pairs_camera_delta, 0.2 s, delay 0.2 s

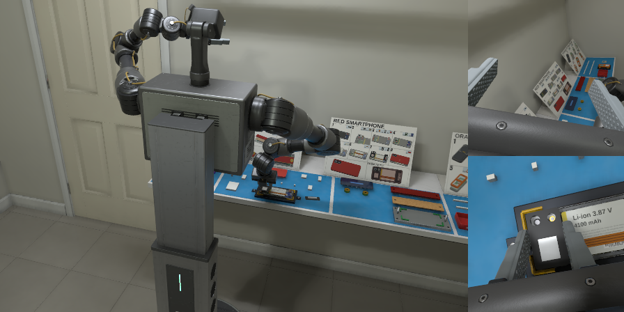R 149 139 1860, 11 52 85, 97 15 -22, 40. L -38 -489 1552, 97 -1 22, 14 80 -59, 110. Base. Camera 1033, 3 -88 -47

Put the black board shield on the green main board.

R: position x=+0 y=+6 z=+2 rotation rx=+0.0 ry=-0.4 rz=-0.2 grip=-4 | L: position x=+0 y=+0 z=+0 | base forward=+0 left=+0 turn_left=+0.0
